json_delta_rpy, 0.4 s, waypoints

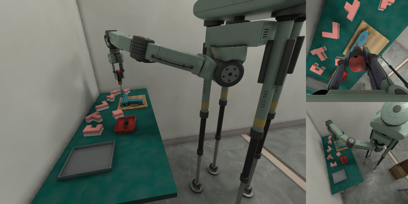R 410 -613 209, -1 -1 -100, -100 0 1, 31. Base. Camera 828 260 414, -57 -72 -41, -76 65 -7

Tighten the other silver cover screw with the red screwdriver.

{"arm": {"position": {"x": 0.8, "y": 0.2, "z": -1.0}, "rotation": {"roll": 0.3, "pitch": 0.0, "yaw": -9.5}, "grip": 0.19}}
